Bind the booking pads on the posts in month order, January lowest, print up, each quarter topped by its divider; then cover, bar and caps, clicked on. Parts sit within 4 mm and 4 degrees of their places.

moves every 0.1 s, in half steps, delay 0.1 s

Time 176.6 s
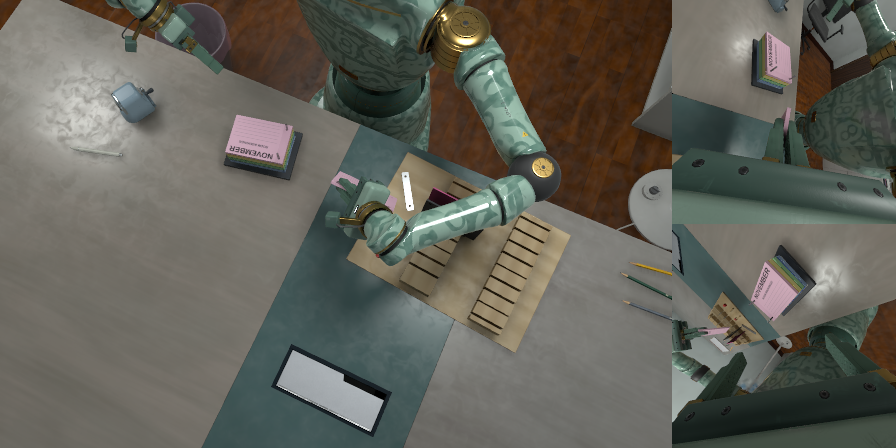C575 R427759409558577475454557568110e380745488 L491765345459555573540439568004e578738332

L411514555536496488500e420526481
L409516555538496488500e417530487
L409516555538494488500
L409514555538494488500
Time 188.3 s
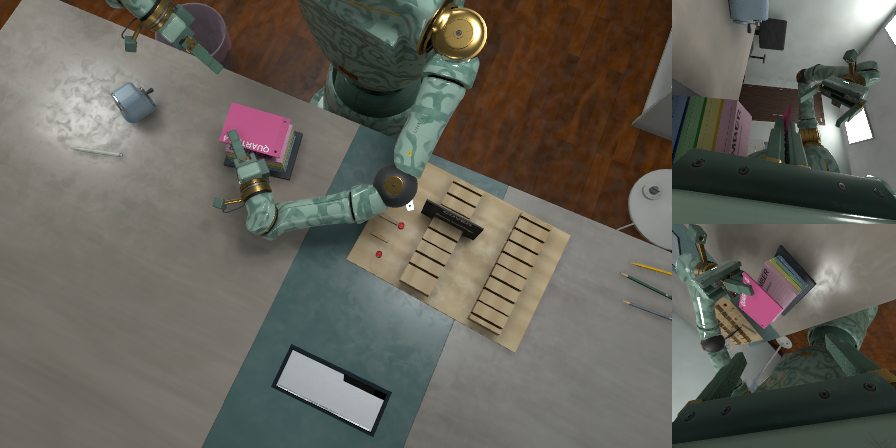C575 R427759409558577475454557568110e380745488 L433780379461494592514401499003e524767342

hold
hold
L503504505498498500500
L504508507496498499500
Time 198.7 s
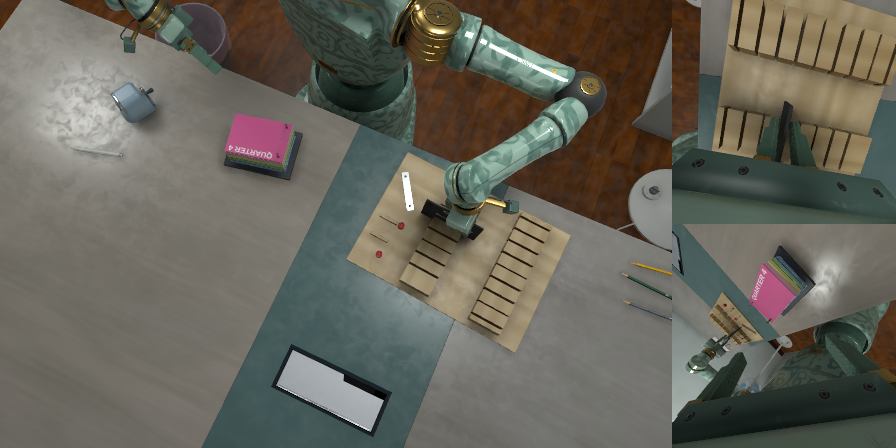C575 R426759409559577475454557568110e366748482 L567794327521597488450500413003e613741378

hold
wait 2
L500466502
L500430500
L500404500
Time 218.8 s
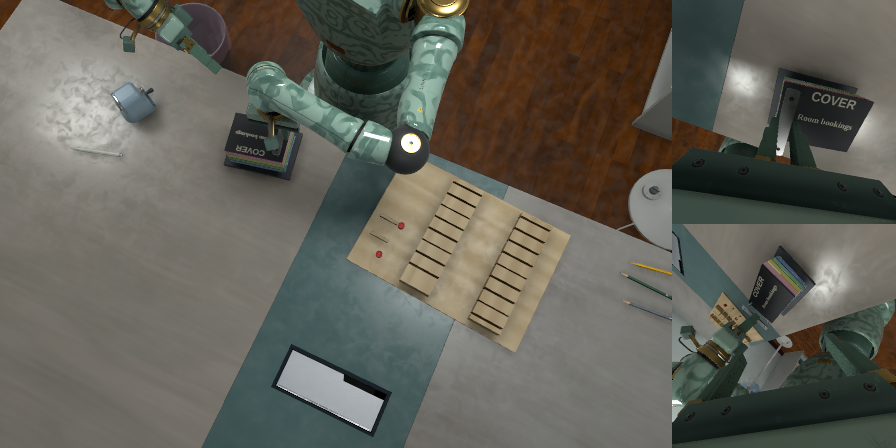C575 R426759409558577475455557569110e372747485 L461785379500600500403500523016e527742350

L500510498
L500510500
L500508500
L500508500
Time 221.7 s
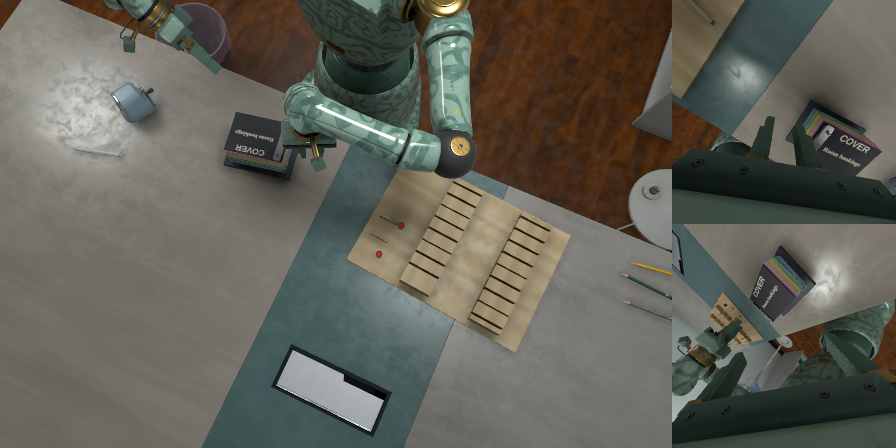C575 R426759409558577475455557569110e372747485 L487782361499600500401499487027e555741348

L595510438500462498500
L592514439500462498500
L592516439499460498500
L592518439499460498500
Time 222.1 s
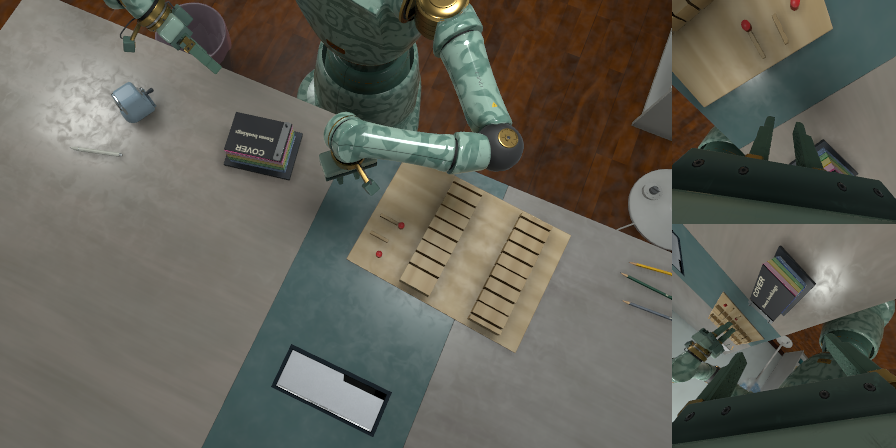C575 R426759409558577475455557569110e372747485 L505785349499600500408499462027e576742354

L590522439500462500500
L588528441500464500500
L580536447499466498500
L568542454499472498500
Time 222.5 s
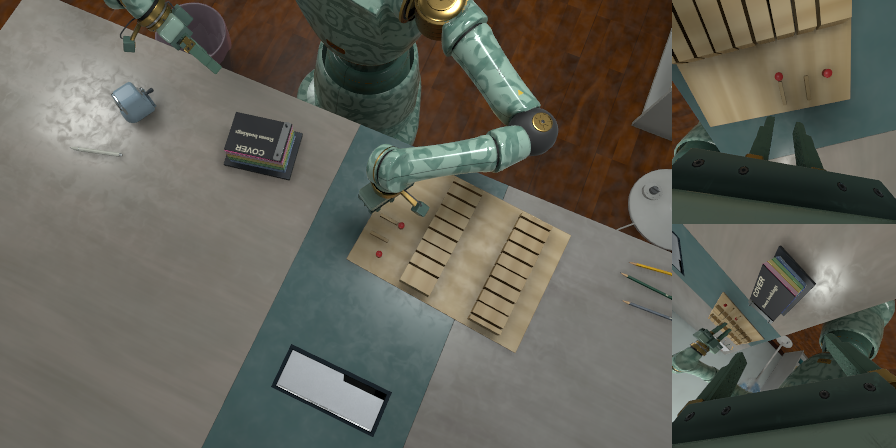C575 R426759409558577475455557569110e372747485 L523791337500600500421500438027e591742361

L551542467498478500500
L534540479498486500500
L519532490500492500500
L507522497
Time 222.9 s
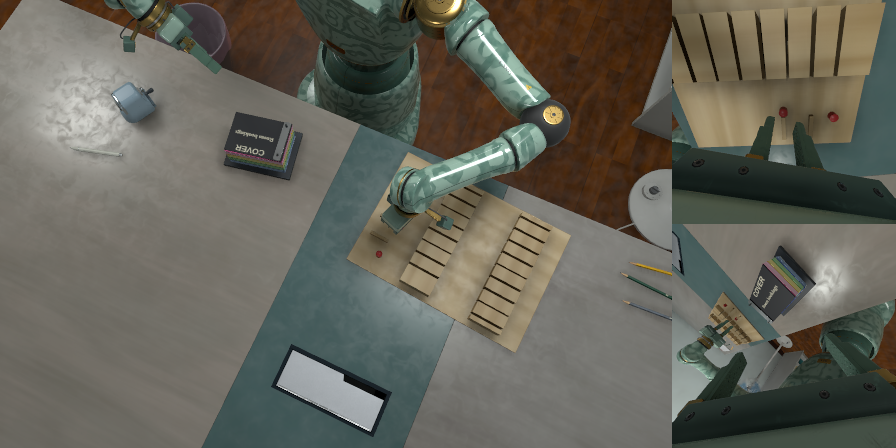C575 R426759409558577475455557569110e372747485 L531800331500600500429500429027e595743365

L502512500
L500504500
hold
hold
L502520500
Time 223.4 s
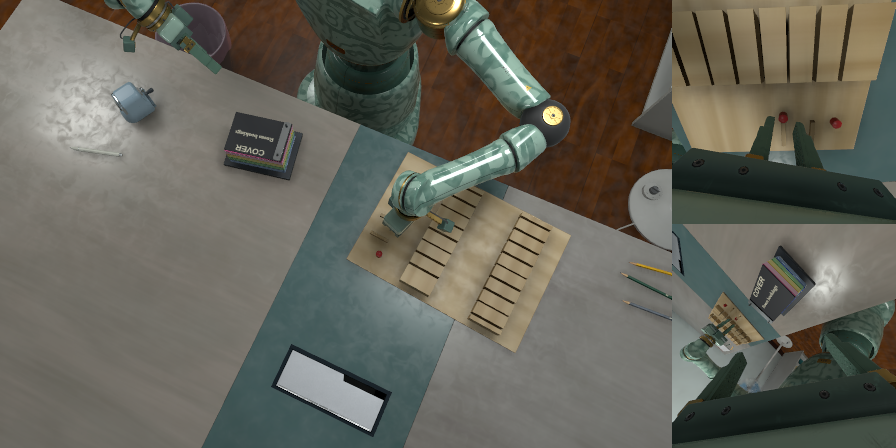C575 R426759409558577475454557569110e372747485 L531802331500600500429500429027e595744365

L502538500
L502540500
L500532500
L500520500
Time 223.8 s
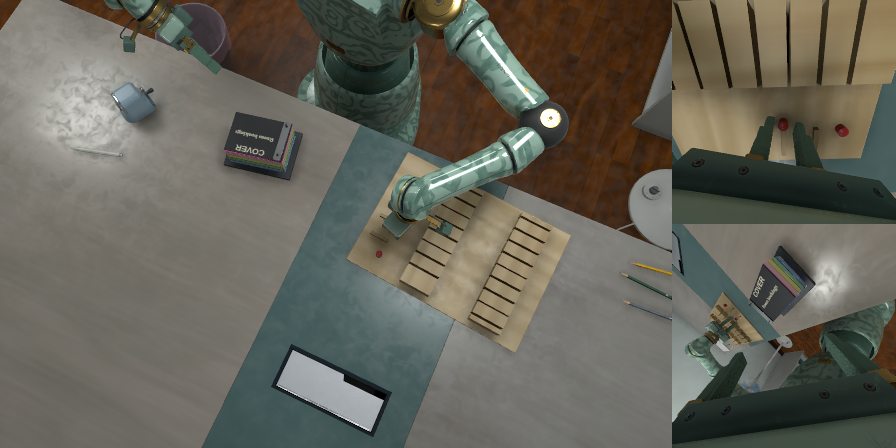C575 R426759409558577475454557569110e372747485 L531809331500600500430500429027e595746365

L500510502
L500504502
hold
L502498500
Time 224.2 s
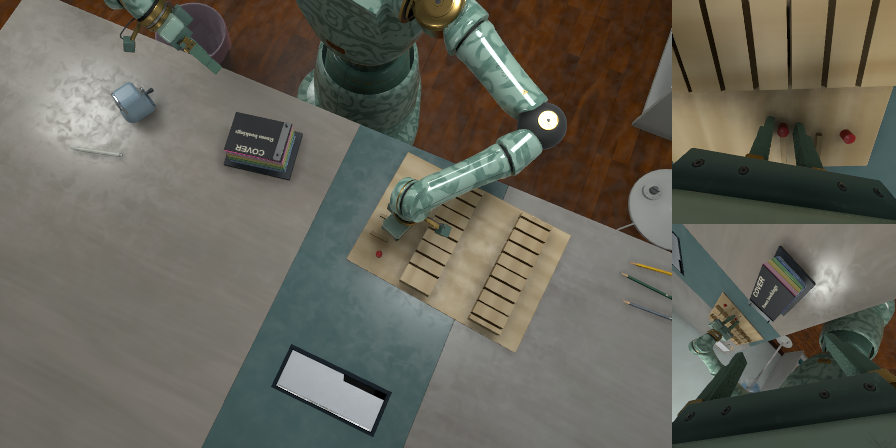C575 R426759409558577475454557569110e372747485 L531811331500600500429500429027e595746365

L502498500500500500473
hold
hold
hold
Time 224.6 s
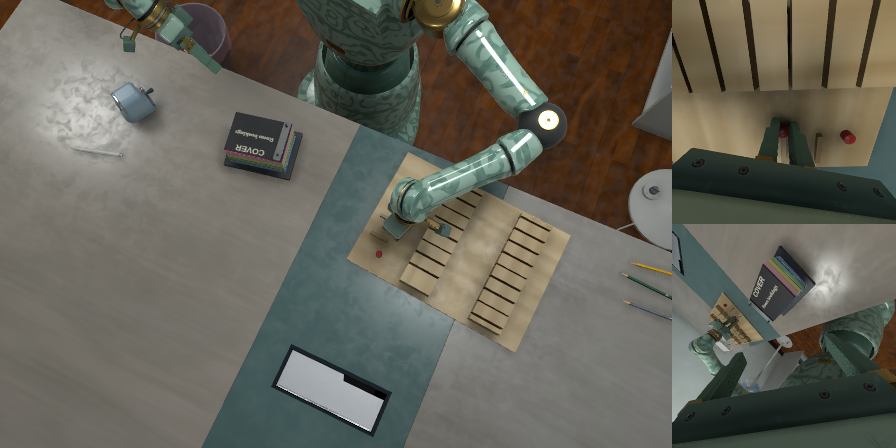C575 R426759409558577475454557569110e372747485 L531811331500600500429500429014e595746365

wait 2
L500470500
L497438503
L482420516
L464420531
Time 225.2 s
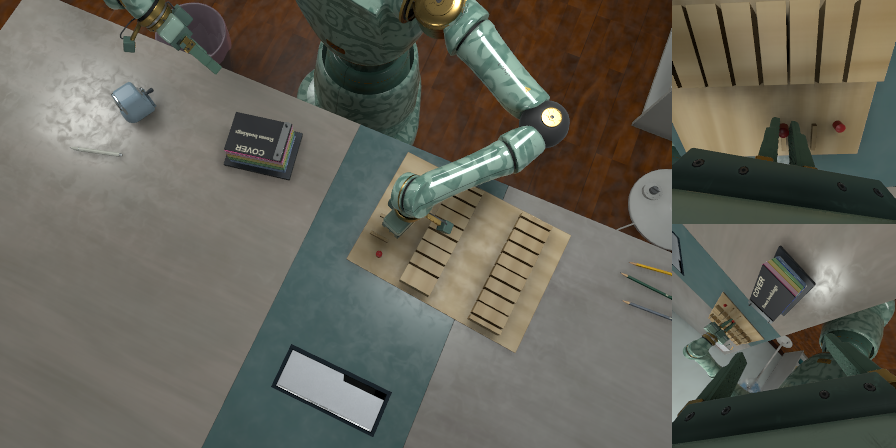C575 R426759409558577475454557569110e372747485 L530801332499600500429500429014e595744365

L444432544
L431448558
L423460564
L423468564
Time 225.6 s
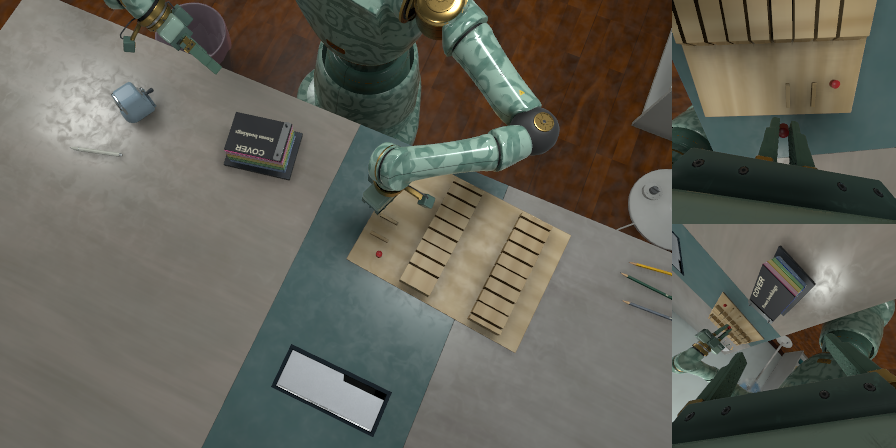C575 R426759409558577475454557569110e372747485 L516788344500600500429500429014e586743359

L421474566e430500465
L420476568
L420478570
L420480568
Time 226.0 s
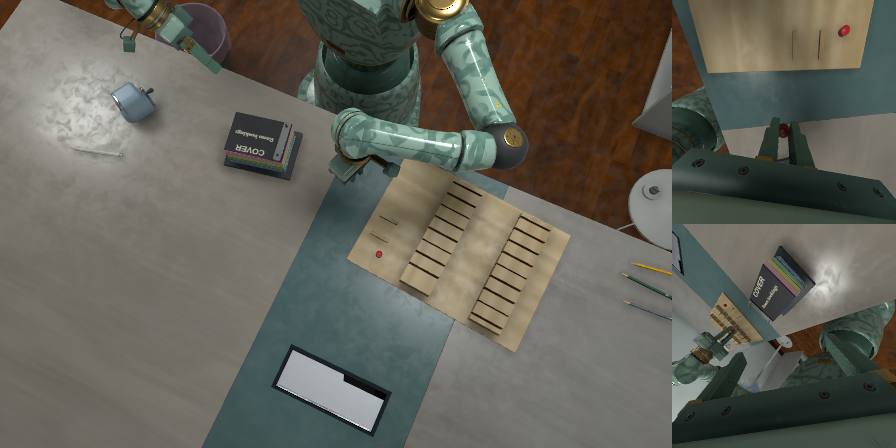C575 R426759409558577475454557569110e372747485 L499783358500600500429500429014e570744351

L418482567
L420484568
L420488568
L420490568
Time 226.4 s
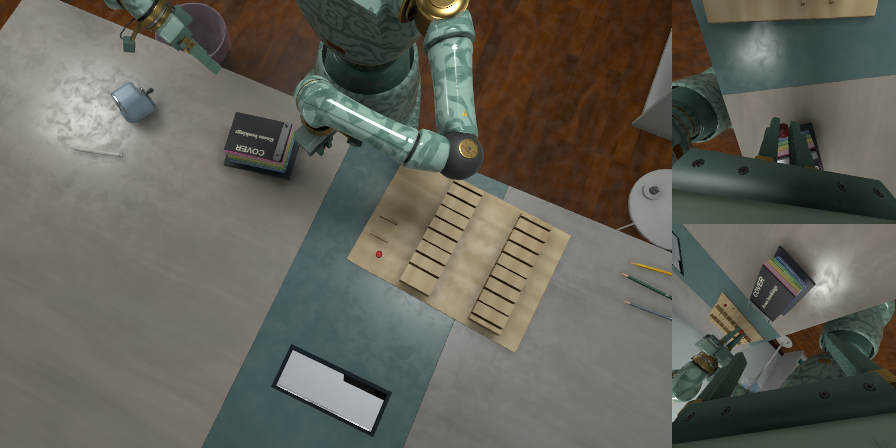C575 R426759409558577475454557569110e372747485 L482780372500600500429500429014e547744348

L425498565
L435504557
L451512542
L466518529
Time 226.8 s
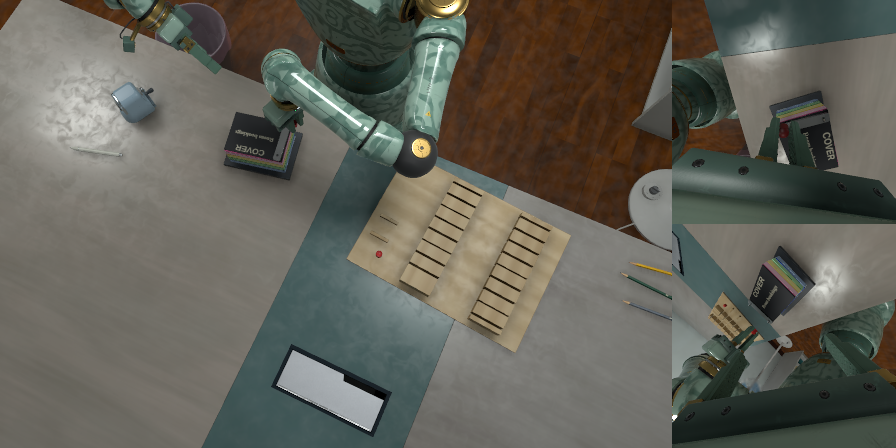C575 R426759409558577475454557569110e372747485 L467781385500600500429500429014e529745351

L479518518e480504506
L491514510e493496503
L497508503
L500504500
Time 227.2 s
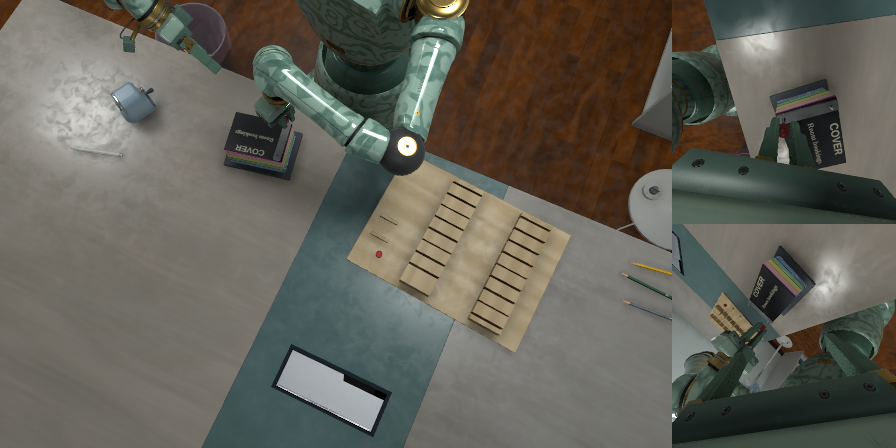C575 R426759409558577475454557569110e372747485 L465784387500600500429500429014e526746351

L502502500
hold
hold
hold
L500510500
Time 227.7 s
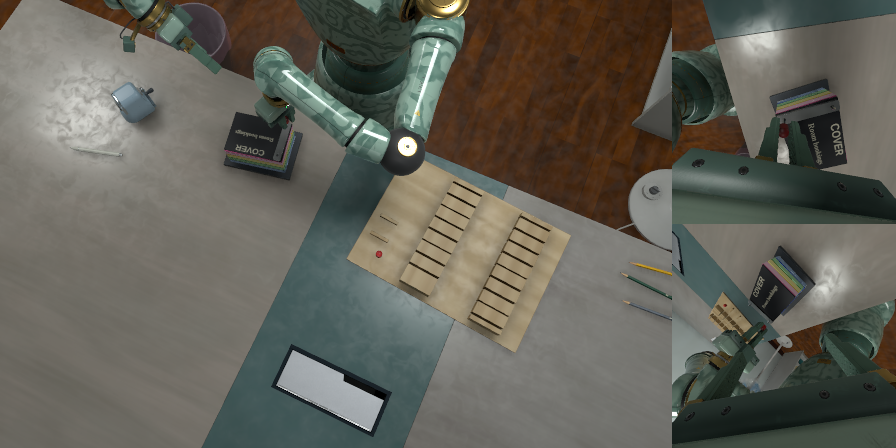C575 R426759409558577475455557569110e372747485 L465784387500600500429500429014e526746351

L500518500
L500518500
L500512500
L500510500
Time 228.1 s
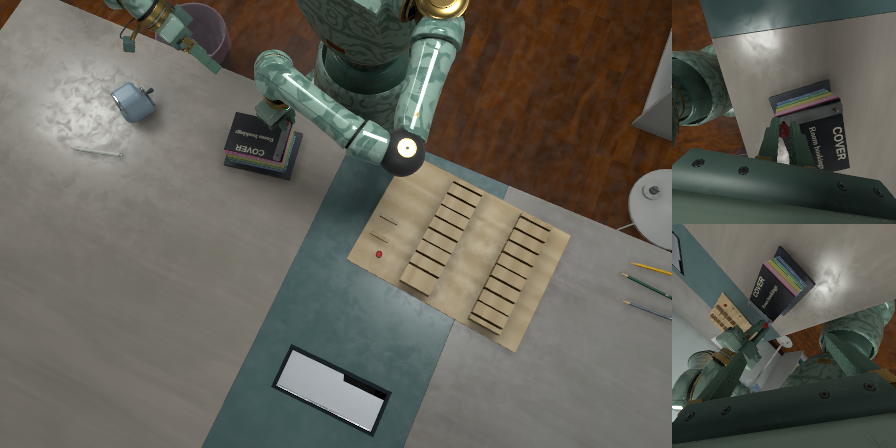C575 R426759409558577475455557569110e372747485 L464788387500600500429500429014e526748352

L501508502
L502508500
L502508500
hold
